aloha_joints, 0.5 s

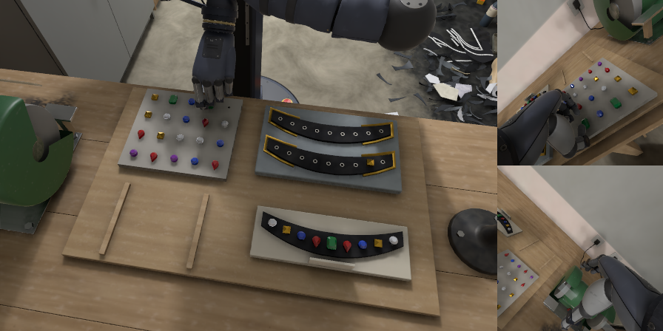R joints 121 65 -74 112 -89 100 -133, 451 -293 343, 0 0 -100, 100 0 0, 96, tips 15 -12 123, 21 106 124, 4 106 125, -13 107 122, -28 104 102. L joints 82 13 -93 127 41 -100 99, 396 -48 43, 7 -1 -100, -98 18 -7, 10, tips 18 -30 106, 17 -65 108, 7 -44 74, -10 -40 66, -22 -39 59. Torso joints 574. Camera 863 32 585, -50 0 -87, 0 100 0
[1.424, 0.225, -1.615, 2.216, 0.707, -1.744, 1.736, 0.10, 0.018, -0.030, 0.106, 0.017, -0.065, 0.108, 0.007, -0.044, 0.074, -0.010, -0.040, 0.066, -0.022, -0.039, 0.059, 2.104, 1.134, -1.293, 1.956, -1.549, 1.751, -2.324, 1.00, 0.015, -0.012, 0.123, 0.021, 0.106, 0.124, 0.004, 0.106, 0.125, -0.013, 0.107, 0.122, -0.028, 0.104, 0.102, 0.574]

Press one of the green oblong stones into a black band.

[1.391, 0.237, -1.657, 2.209, 0.651, -1.708, 1.729, 0.10, 0.017, -0.029, 0.106, 0.017, -0.065, 0.108, 0.007, -0.044, 0.074, -0.010, -0.040, 0.066, -0.022, -0.039, 0.059, 2.105, 1.134, -1.294, 1.956, -1.549, 1.752, -2.323, 1.00, 0.015, -0.012, 0.123, 0.021, 0.106, 0.124, 0.004, 0.106, 0.125, -0.013, 0.107, 0.122, -0.028, 0.104, 0.102, 0.574]
